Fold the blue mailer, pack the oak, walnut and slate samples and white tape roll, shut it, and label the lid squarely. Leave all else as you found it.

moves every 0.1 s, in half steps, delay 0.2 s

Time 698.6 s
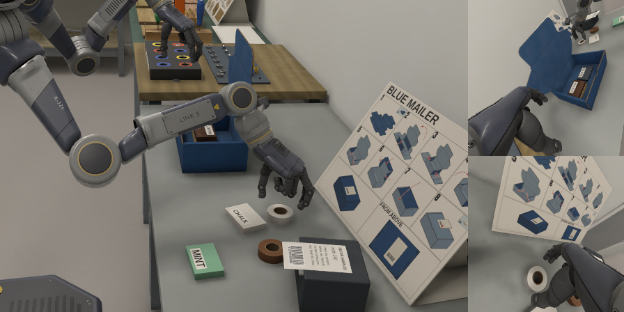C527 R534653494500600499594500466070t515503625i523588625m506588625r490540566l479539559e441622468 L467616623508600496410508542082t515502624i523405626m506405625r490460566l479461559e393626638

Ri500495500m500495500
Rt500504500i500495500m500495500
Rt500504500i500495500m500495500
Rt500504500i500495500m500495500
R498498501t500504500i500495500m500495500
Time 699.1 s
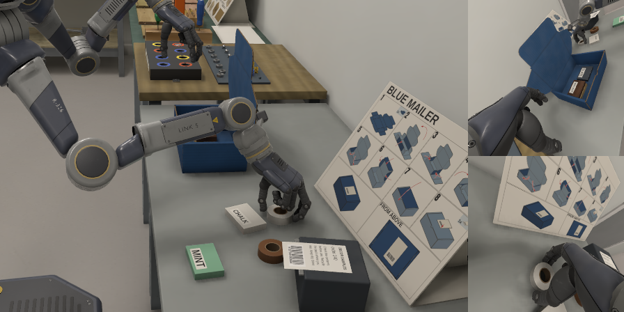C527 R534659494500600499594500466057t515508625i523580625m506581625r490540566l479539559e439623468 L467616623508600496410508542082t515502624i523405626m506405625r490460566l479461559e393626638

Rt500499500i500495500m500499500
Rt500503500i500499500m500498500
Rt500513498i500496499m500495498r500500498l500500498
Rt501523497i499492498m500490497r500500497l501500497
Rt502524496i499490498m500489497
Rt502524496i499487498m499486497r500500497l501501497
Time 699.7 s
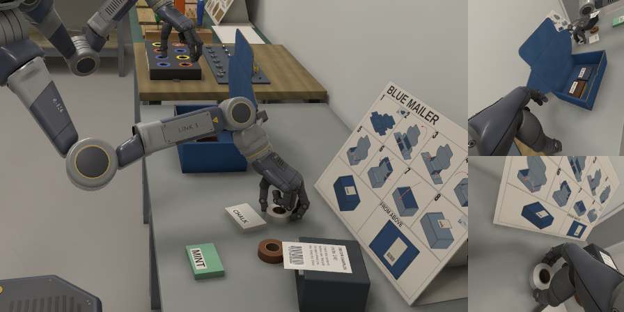C527 R534659494500600499594499466049t515512624i524575625m506576625r490540565l479539558e439623468 L467616623508600496410508542082t515502624i523405626m506405625r490460566l479461559e393626638

Rr500500497
Rt501524496l500500498
R498494501r500500497l500500498
R498474501
R497446499r500501497l500501498
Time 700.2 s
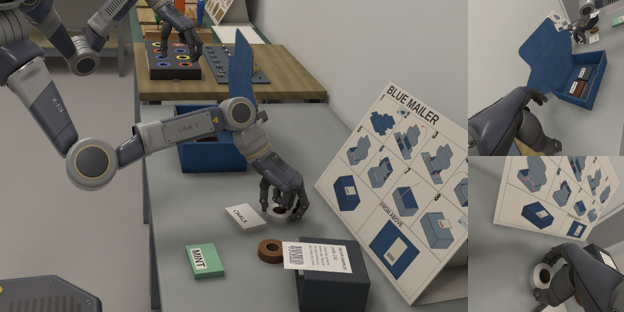C527 R534659494500600499594499466048t516512624i524574625m506575626r490540561l479540555e439623468 L467616623508600496410508542082t515502624i523405626m506405625r490460566l479461559e393626638

R496424499
R489412499
R469404502r499501498l500501499e517474486
R444404503e508480480
R413428503e485504480
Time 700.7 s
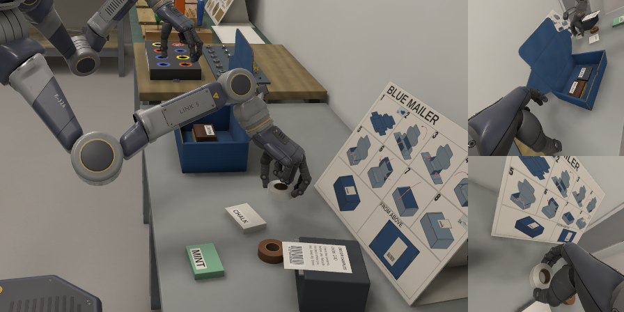C527 R532642494501600499594499466047t516512624i524574625m506575626r490541558l479541552e442620467 L467616623508600496410508542082t515502624i523405626m506405625r490460566l479461559e393626638

R388460504501500502500r500502499l500501499e464528484
R377484516501498502500e455540491
R382494531501494502500e458538501
R412500566501486502500e483524518
R444502602501476502500e513506534
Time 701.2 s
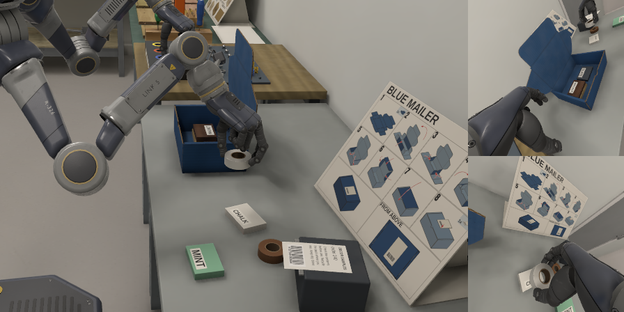C527 R506628497501600500594499467047t516512624i524574625m506575626r490543556l478542551e436623462 L467616623508600496410508542082t515502624i523405626m506405625r490460566l479461559e393626638

R469504621499472503500e535492543
R486502626499470503500e543484549
R490502627501470502500e542480554
R490502625502470499500e539480557
R491504623502470499500e535480558
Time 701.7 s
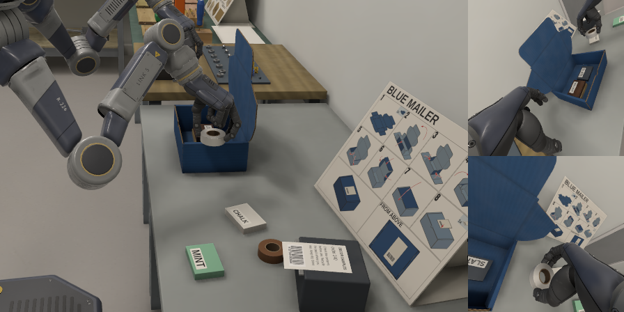C527 R495629526500600499599500490047t516512624i524574625m506575626r490543556l478542551e440624471 L467616623507600496410508542082t515502624i523405626m506405625r490460566l479461559e393626638

R490510621502472499500e530482560
R492530599502476499500e513494546
R495552569500482500500
R496572535
R497582511502498499500
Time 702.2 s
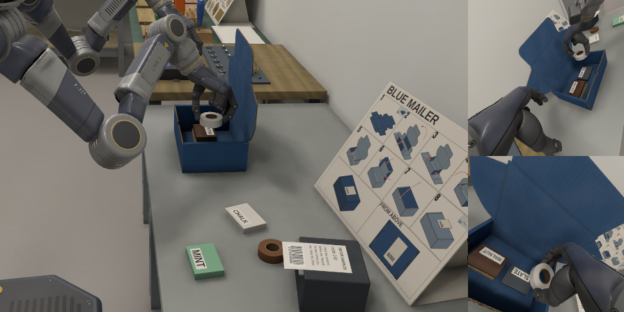C527 R493634557500600499599500515047t516512624i524574625m506575626r490543556l478542551e448620486 L467616623508600496410509542082t515502624i523405626m506405625r490460566l479461559e393626638

R497572499
R499554496t500525496i498489498m501488496
R499538496e486510490
R499528498
R499514498
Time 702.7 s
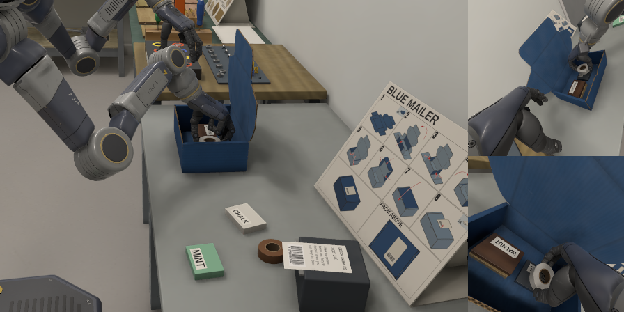C527 R493652560500600500599500517048t515512624i524574625m506575626r490543556l478542551e441627486 L467616623508600496410509542082t515502624i523405626m506405625r490460566l479461559e393626638

R497504499
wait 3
Rt501520497i499491498m500490497
Rt500508499i500496499m500496499
Rt500499500i500501500m500501500
Rt500498500i500502500m500502500
Rt500497500i500503500m500503500
Rt500497500i500504500m500504500
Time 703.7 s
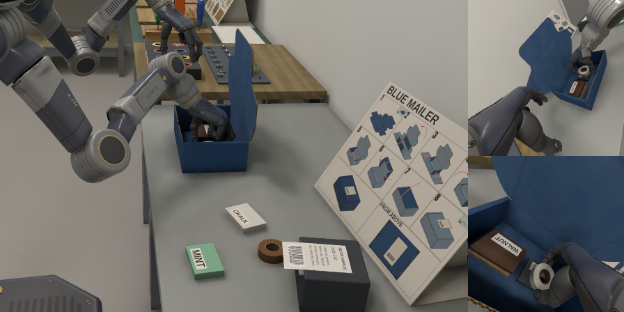C527 R493655560500600500599500517051t515510624i524575625m507577625r490543556l478542551e440628485 L467616623508600496410509542082t515502624i523405626m506405625r490460566l479461559e393626638

Rt500491500i500513500m500512500r500499502l500499501
Rt500487500i500518500m500516500r500498506l501497503
Rt500491500r500498504l500499504
Rr500499507l500499503
Rt501500500r500499505l500500502
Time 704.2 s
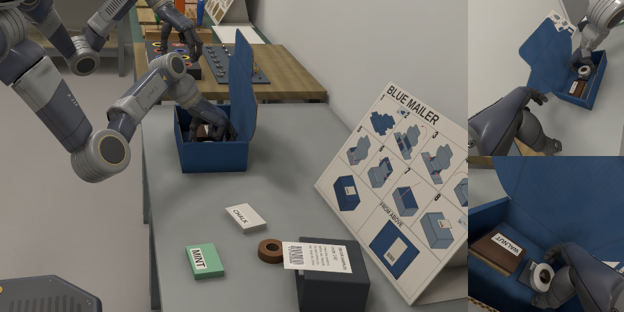C527 R493655560500600500599500517078t514499624i524591626m507591626r490542559l478540553e440628485 L467616623508600496410509542082t515502624i523405626m506405625r490460566l479461559e393626638

Rr500499505l501499505
R499496498t500501500r500500502
R499474498r500500501l501499503
R497444499
R497416499l500500501
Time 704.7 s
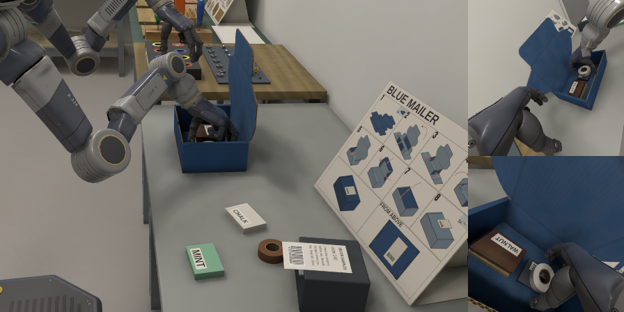C527 R493654560500600500599500517082t515498624i524595625m507595625r490540566l479539559e440628485 L467616623508600496410509542082t515502624i523405626m506405625r490460566l479461559e393626638

R499398498
R499406498e543456516
R497428499e535462512
R497458499
hold
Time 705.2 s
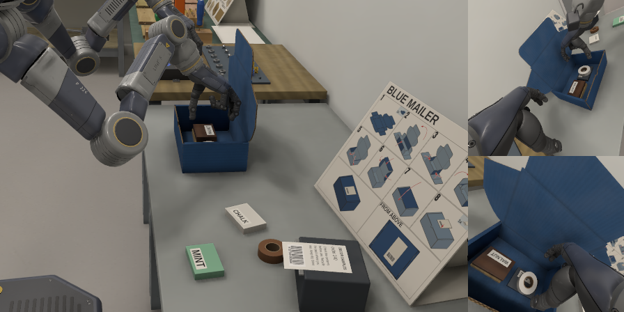C527 R493632560500600500599500517082t515498624i524595625m507595625r490540566l478539560e448620489 L467616623508600496410509542082t515502624i523405626m506405625r490460566l479461559e393626638

hold
hold
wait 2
R501500496
hold
hold
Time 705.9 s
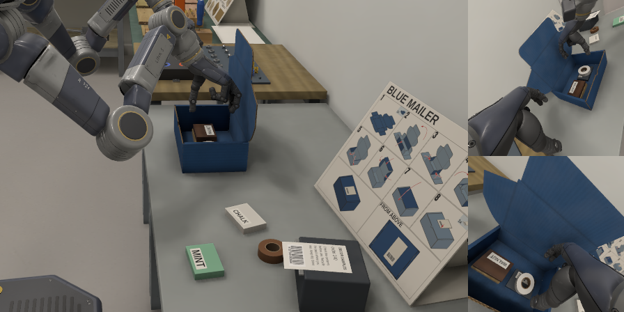C527 R493628560500600500599500517082t515498624i524595625m507595625r490540566l478539560e451617490 L467616623508600496410509542082t515502624i523405626m506405625r490460566l479461559e393626638

hold
Re506490492
R497498499e517472480
Re526458471
Re530450467
